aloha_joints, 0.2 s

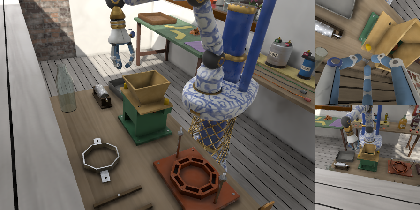R joints 15 23 -24 81 22 82 -111, 487 -205 262, 8 21 -97, 34 91 22, 24, tips 0 -24 145, 16 9 145, -16 9 145. Torso joints 443. Camera 1100 464 663, -66 -51 -55, -64 77 6
[0.259, 0.405, -0.427, 1.412, 0.382, 1.438, -1.938, 0.17, 0.000, -0.024, 0.145, 0.016, 0.009, 0.145, -0.016, 0.009, 0.145, 0.443]

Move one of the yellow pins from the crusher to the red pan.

[0.247, 0.400, -0.416, 1.502, 0.387, 1.350, -1.948, 0.22, 0.000, -0.024, 0.147, 0.020, 0.011, 0.146, -0.021, 0.011, 0.146, 0.443]
